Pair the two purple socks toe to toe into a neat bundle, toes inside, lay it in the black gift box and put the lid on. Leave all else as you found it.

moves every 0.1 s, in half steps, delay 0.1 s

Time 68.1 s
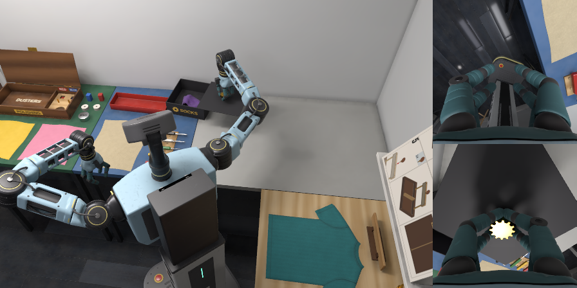C548 R505782588499600500542501409000t520492627i519503628m481515629r481477630e536748521 L368793474500600500559500581030t519523631i519477631m481477631r481523631e336721407

R585496474500514500500 B502504523
R582496475500512500500 B502504523
R580494476499512498500 B502504522
R576494476499512498500 B502504521
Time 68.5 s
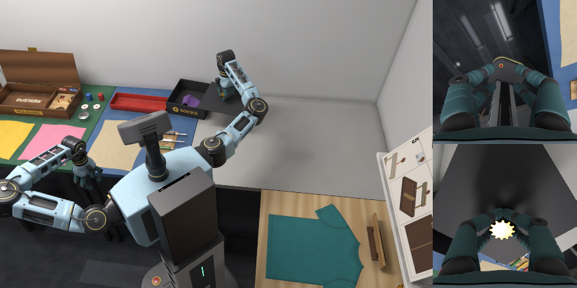C548 R505782588499600500541501409000t520492627i519503628m481515629r481477630e535748520 L363793467500600500553500585030t519523631i519477631m481477631r481523631e335721399

R574496477500512500500 B502504520
R570496479500510500500 B502504519
R566496479500510500500 B502503517
R560494480500508500500 B501503516
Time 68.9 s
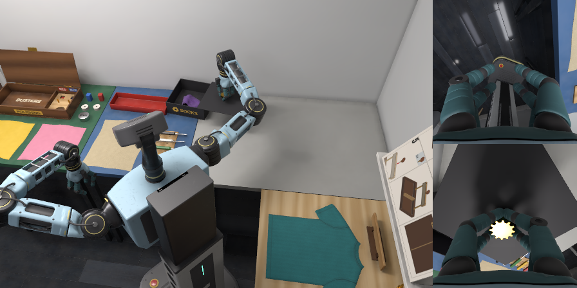C548 R506782588499600500541500409000t520492627i519503628m481515629r481477630e534747519 L358793461500600500548500588030t519523631i519477631m481477631r481523631e334721391

R554496483500508500500 B501502514
R548496484502506499500 B501502513
R541496488502506499500 B501502511
R535496489 B501502509
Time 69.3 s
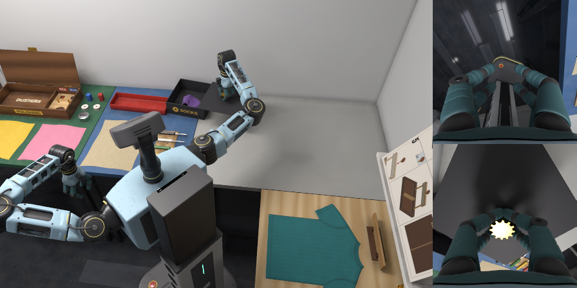C548 R506782588499600500541501409000t520492627i519503628m481515629r481477630e533746518 L355793457500600500545500590030t519523631i519477631m481477631r481523631e335721385

R527494491500504500500 B501501507
R520496492 B501501505
R512496494
R504496495 B500500501
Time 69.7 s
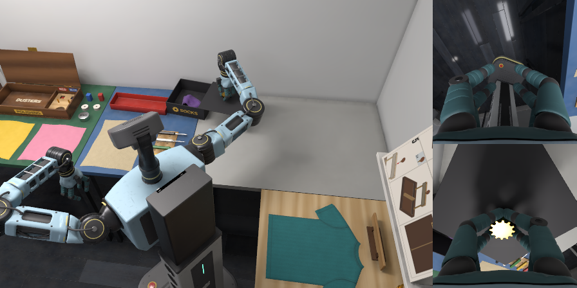C548 R507782588499600500541501409000t520492627i519503628m481515629r481477630e532746517 L354793455500600500543500590030t519523631i519477631m481477631r481523631e335721383

R504496495500502500500 B500500502
R510496493 B501500504
R519496488500504500500 B501500507
R529494483500504500500 B502500510
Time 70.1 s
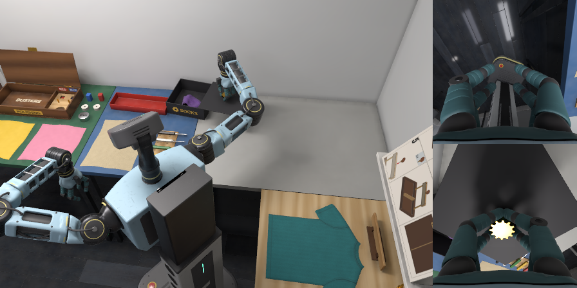C548 R507782588499600500541500409000t520492627i519503628m481515629r481477630e531746518 L353793454500600500542500591030t519523631i519477631m481477631r481523631e335721382

R539494480500506500500 B503500513
R549494477500508500500e523502475 B503500515
R554496474500508500500 B503499517
R561496470500510500500 B504499519
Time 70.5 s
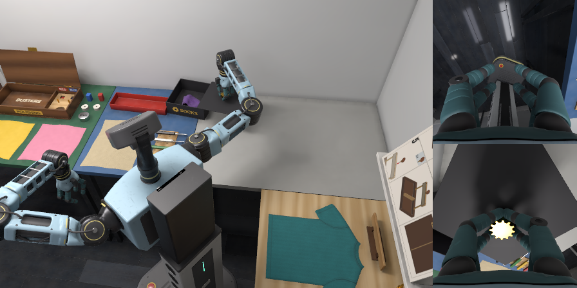C548 R505782588499600500541500409000t520492627i519503628m481515629r481477630e530745518 L351793451500600500538500592030t519523631i519477631m481477631r481523631e335721378

R568496467500510500500 B504500520
R571496468500510500500 B504500521
R574494464502512499500 B505500522
R578496464502512499500 B505500523
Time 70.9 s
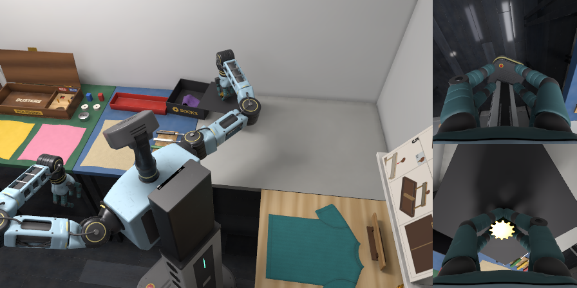C548 R505782589499600500542501409000t520492627i519503628m481515629r481477630e528745517 L348793446500600500533500595030t519523631i519477631m481477631r481523631e337721373

R578498464499512498500e530502457 B504500523
R578496464499512498500 B504500523
R578496464500512500500 B505500523
R575496466500512500500 B505500522
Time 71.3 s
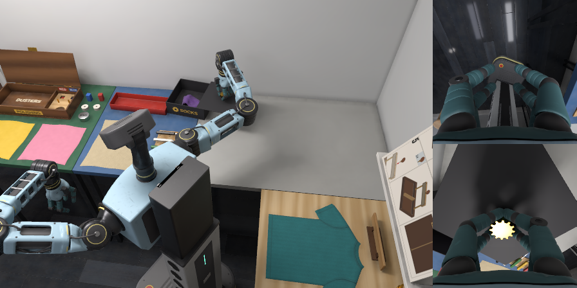C548 R505782589499600500542500409000t520492627i519503628m481515629r481477630e525745517 L345793440500600500526500597030t519523631i519477631m481477631r481523631e339721366

R568496467500510500500 B504499520
R565496469500510500500 B503499518
R559496471500508500500 B503500517
R552496475500508500500 B503500515
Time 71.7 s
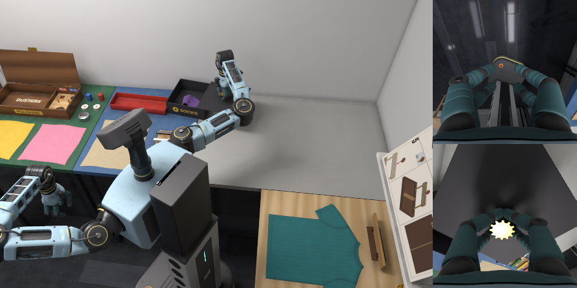C548 R505782589499600500542501409000t520492627i519503628m481515629r481477630e523744516 L342793435500600500520500598030t519523631i519477631m481477631r481523631e341721361

R543494478500506500500e512506476 B503500512
R536496483500506500500 B502500509
R529496487 B501500507
R520494490 B501500505
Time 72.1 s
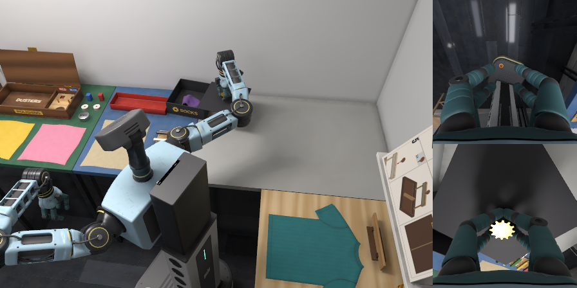C548 R505782588499600500541500409000t520492627i519503628m481515629r481477630e520745515 L341793432500600500517500599030t519523631i519477631m481477631r481523631e342722357

hold
R504496495
hold
hold
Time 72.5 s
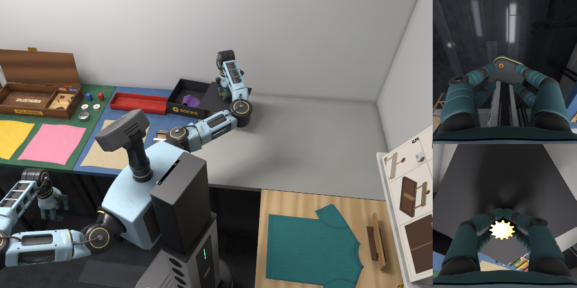C548 R506782588499600500541500409000t520492627i519503628m481515629r481477630e520745515 L341793431500600500516500599030t519523631i519477631m481477631r481523631e343722356

hold
hold
R497496499
R479498511e490484516
R457498527e480480531
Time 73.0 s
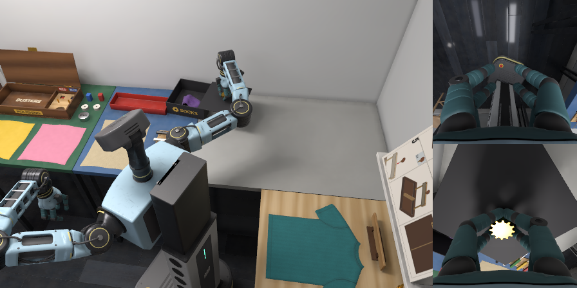C548 R506782588499600500541500409000t520492627i519503628m481515629r481477630e520745515 L341793431500600500516500599030t519523631i519477631m481477631r481523631e343722356

R433500544501498502500
R416502555
R407504560500498504500
R405504561
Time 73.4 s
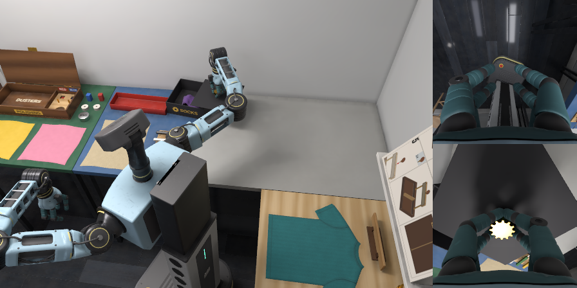C548 R495783596498600500542501409000t520492627i519503628m481515629r481477630e515742522 L341793431500600500516500599030t519523631i519477631m481477631r481523631e343722356

R405504561501498502500
R403502561501496502500
R403504561
R407508560502498504500
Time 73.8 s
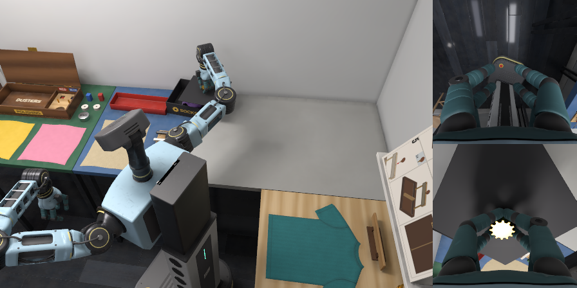C548 R479784607497600499543501410000t520492627i519503628m481515629r481477630e504743534 L341793431500600500516500599030t519523631i519477631m481477631r481523631e343722356

R418516554
R431526545
R445532533
R458532524
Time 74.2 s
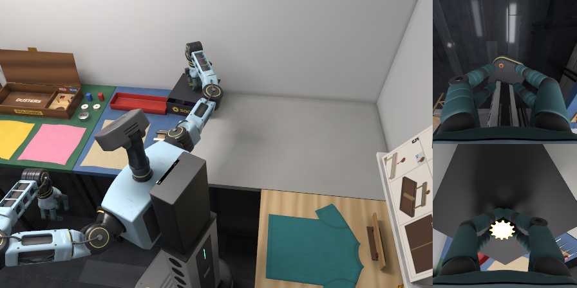C548 R465788616495600499544501410000t520492627i519503628m481515629r481477630e490747543 L341793432500600500516500599030t519523631i519477631m481477631r481523631e343722356

R474522516
R488510506
hold
hold
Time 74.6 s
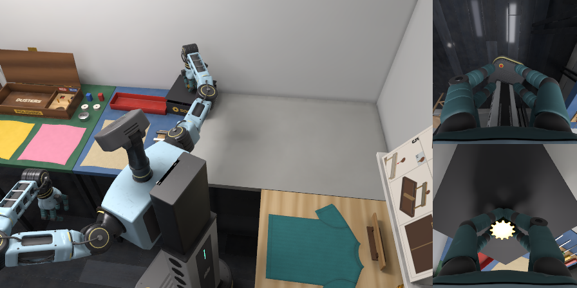C548 R461792619496600500544502410000t520492627i519503628m481516629r481478630e484749546 L341793431500600500516500599030t519523631i519477631m481477631r481523631e343722356

R500496500500500500500
R500496500
hold
hold
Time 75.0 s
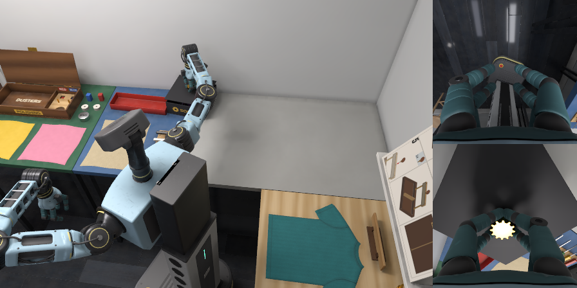C548 R461792619496600499544501410000t520492627i519503628m481516629r481478630e483749546 L341793431500600500516500599030t519523631i519477631m481477631r481523631e343722356

hold
R502496499
R501500497
R503504496
R503508496
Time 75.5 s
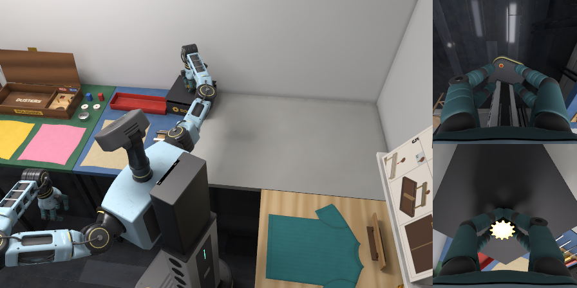C548 R461793619496600499544501410000t520492627i519503628m481516629r481478630e483749546 L341793431500600500516500599030t519523631i519477631m481477631r481523631e343722356

R503508496
R503510496
R501510497
R501510497
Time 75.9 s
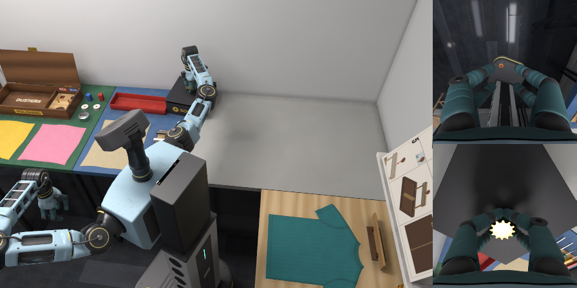C548 R461795619495600500544502410000t520492627i519503628m481516629r481478630e484749546 L341793431500600500516500599030t519523631i519477631m481477631r481523631e343722356

R501512497
R501512497
R501512497
R501512497
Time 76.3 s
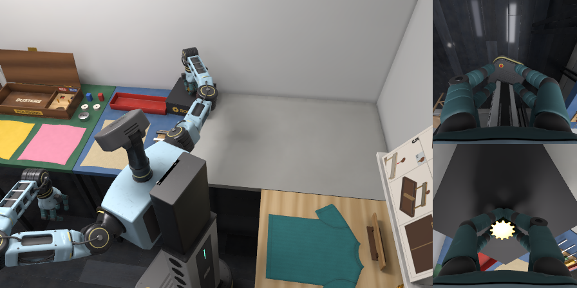C548 R461797619495600500544502410000t520492627i519503628m481516629r481478630e485749546 L341793431500600500516500599030t519523631i519477631m481477631r481523631e343722356

R501510497
R501496497500500500500
hold
hold
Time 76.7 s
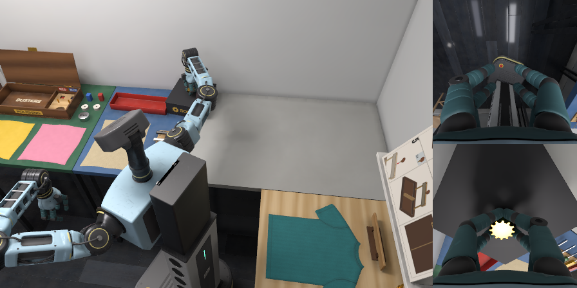C548 R461797619495600500544502410000t520492627i519503628m481515629r481477630e485750546 L341793431500600500516500599030t519523631i519477631m481477631r481523631e343722357

hold
hold
hold
R515498490
R530498484500498500500
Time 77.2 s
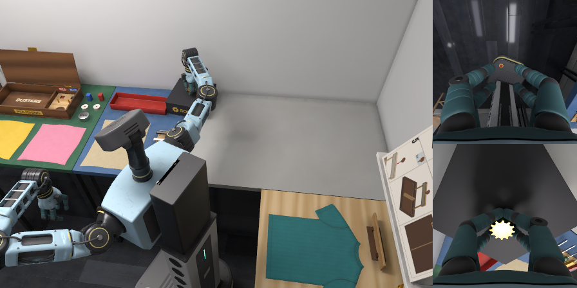C548 R461797619496600500545502411000t520492627i519503628m481515629r481477630e485750546 L341793431500600500516500599030t519523631i519477631m481477631r481523631e343722356

R547498478500496500500
R557498475500494500500
R564498476500494500500
R568498474500494500500
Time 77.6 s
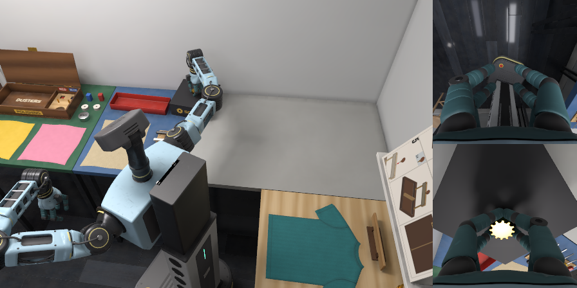C548 R468797616496600500547502412000t520492627i519503628m481515629r481477630e491747543 L341793431500600500516500599030t519523631i519477631m481477631r481523631e343722356

R568498474500494500500
R569498473500492500500
R569498473500492500500
R570498475500492500500
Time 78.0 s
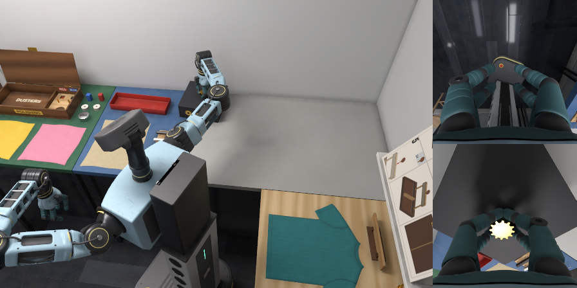C548 R479797612495600500550502413000t520492627i519503628m481515629r481477630e498744538 L341793431500600500516500599030t519523631i519477631m481477631r481523631e343722356

R568498476500494500500
R568498476500494500500
R568498474500494500500
R568498474500492500500
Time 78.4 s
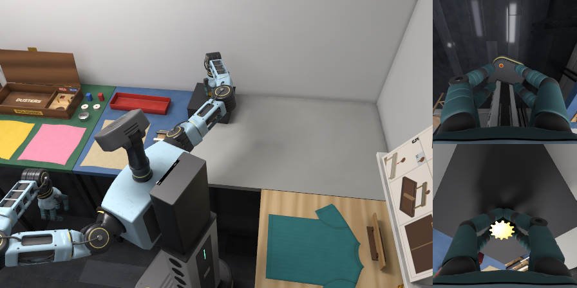C548 R490797608495600499553502415000t520492627i519503628m481515629r481477630e504741533 L341793431500600500516500599030t519523631i519477631m481477631r481523631e343722356

R568498474500492500500e526496475
R566498475
R558498477500494500500
R546498480
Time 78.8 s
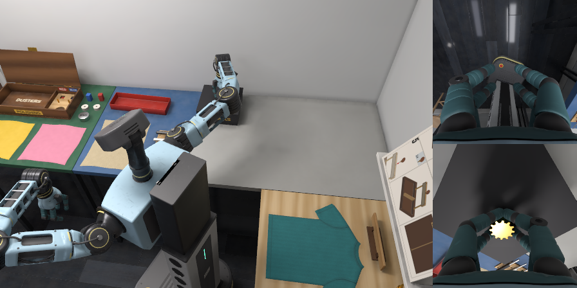C548 R501797604495600499557502418000t520492627i519503628m481515629r481477630e509739529 L341793431500600500516500599030t519523631i519477631m481477631r481523631e343722356

R529498487
R517498493
hold
hold
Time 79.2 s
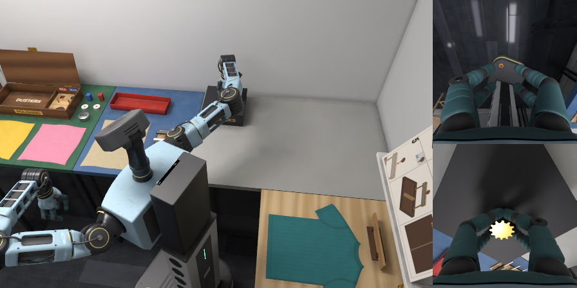C548 R506797603495600499558502419000t520492627i519503628m481515629r481477630e511739527 L341793431500600500516500599030t519523631i519477631m481477631r481523631e343722356

hold
R501500497t499510495i500481487r500528488
Rt499502499i500491494m500484493r500520493
Rt499487503i500513502m500502500r500503499
Rt499477504i500528504m500516502r500491501
Rt499475503i500531503m500519502r500489501
Rt499477502i500531502m500520501r500489501
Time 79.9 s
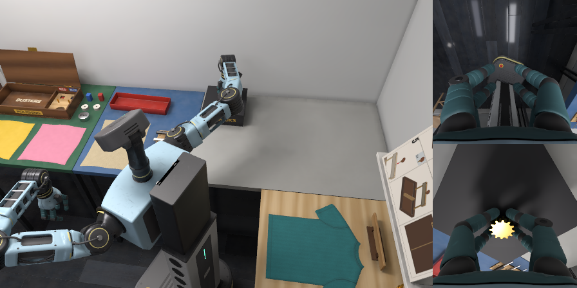C548 R506797603496600499558502419019t519479630i519514629m481522630r481473631e511739527 L341793431500600500516500599030t519523631i519477631m481477631r481523631e343722357

Rt499484500i500527500m500509500r500494500
Rt500496500i500522500r500498500
R501500497t500501500i500510501m500499500r500502500
R501480497t500510499i500489500m500488498r500512498
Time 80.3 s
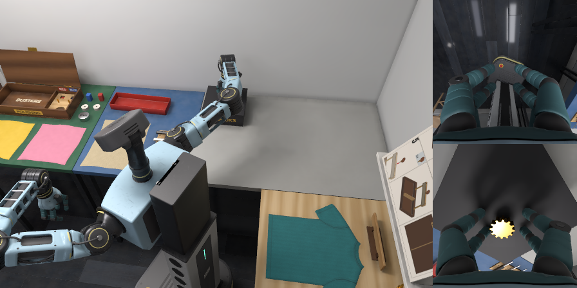C548 R506797603496600499558501419061t518461631i519538629m481535631r481466631e510739527 L341793431500600500516500599030t519523631i519477631m481477631r481523631e343722357

R497456499500498500500t500518498i500472496m500476495r500524495
R478434500500494500500t500523495i500462490m500468490r500532489
R453430500502486499500t500497501i500505501m500508501r500492501
R419448504502478499500m500518504
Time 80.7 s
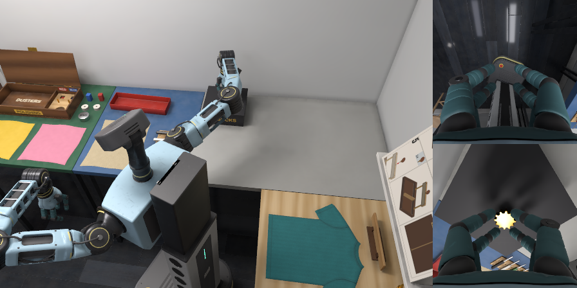C548 R504790603496600499559501420014t518481628i519511626m481511626r481489626e510737527 L341793432500600500516500599030t519523631i519477631m481477631r481523631e343722357

R392472509502470499500r500478505
R373492512500466500500i500511502m500511502e468516534
R366500511500464500500e462522540
R366502511502464499500e457526543
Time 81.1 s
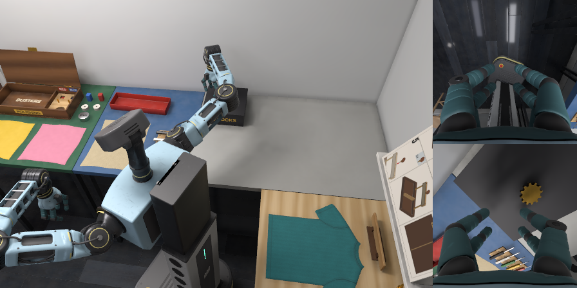C548 R487786605497600499572501431049t518468631i519532631m481532631r481468631e507737530 L341793431500600500516500599030t519523631i519477631m481477631r481523631e343722357

R368502510502466499500e448528547
R366506511502466499500e440538549
R367510513502468499500
R367514513503468501500
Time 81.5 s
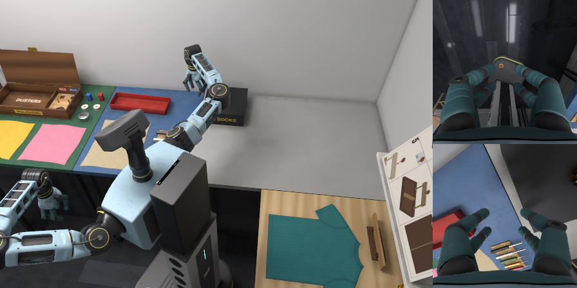C548 R464786607499600499584501447050t518467631i519533631m481533631r481467631e499742538 L341793431500600500516500599030t519523631i519477631m481477631r481523631e343722356

R369518512503470501500
R369522512502472499500
R370524514502472499500
R370524514502474499500
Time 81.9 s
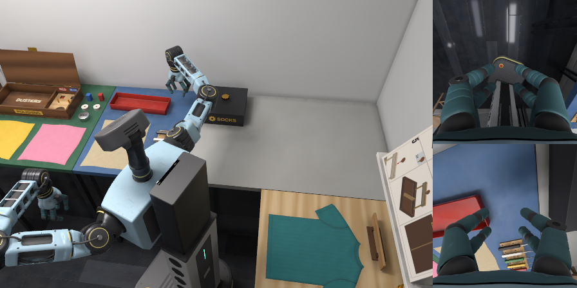C548 R442790610499600499592500462050t518467631i519533631m481533631r481467631e485749546 L341793431500600500516500599030t519523631i519477631m481477631r481523631e343722356

R370524514502474499500
R373528512502474499500
R382532512502476499500
R416540508503482501500
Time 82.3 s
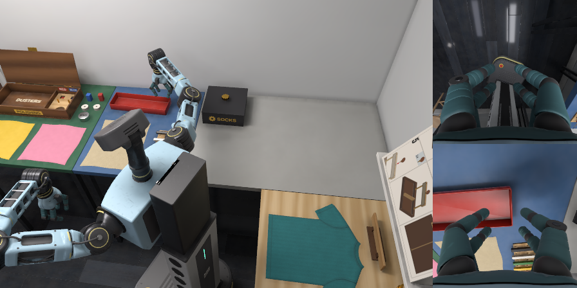C548 R421795612500600499597500476050t518467631i519533631m481533631r481467631e465755550 L341793431500600500516500599030t519523631i519477631m481477631r481523631e343722356

R454544503
R485536501
R497522499
R501508497502500499500
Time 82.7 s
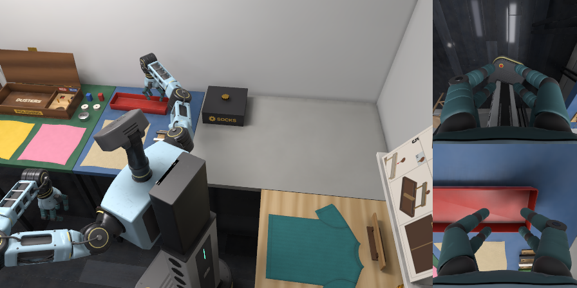C548 R412801613500600499598500482050t518467631i519533631m481533631r481467631e454756550 L341793431500600500516500599030t519523631i519477631m481477631r481523631e343722356

hold
hold
hold
hold
R501518497
